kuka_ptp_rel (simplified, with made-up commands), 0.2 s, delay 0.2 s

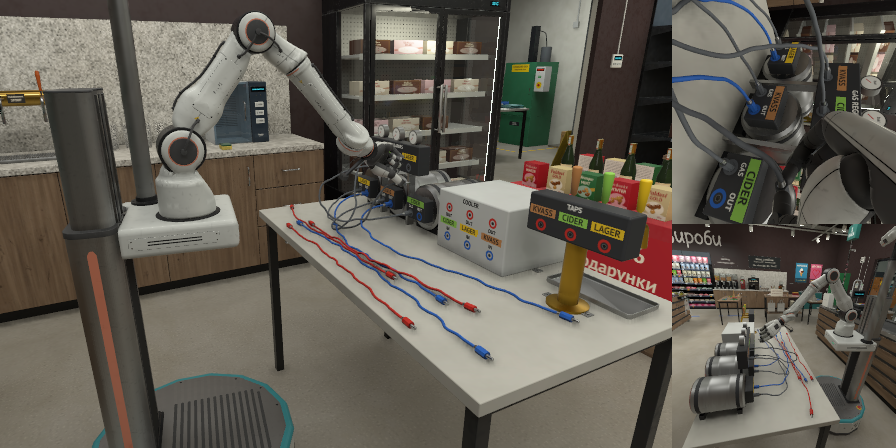R joints -7 30 110 -40 -31 -24, 775 145 993, 76 -19 -62, 24 97 0, 2, tips 24 50 154, 26 82 157, 9 64 89, -15 61 79, -31 60 72. Torso joints 591. Base. Camera 108 -1267 1362, 27 91 -32, 96 -29 -1

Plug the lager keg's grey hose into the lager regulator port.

PTP_REL {A1 0.01, A2 -0.58, A3 -3.78, A4 -12.65, A5 -5.36, A6 11.61}
GRIP(0.3)
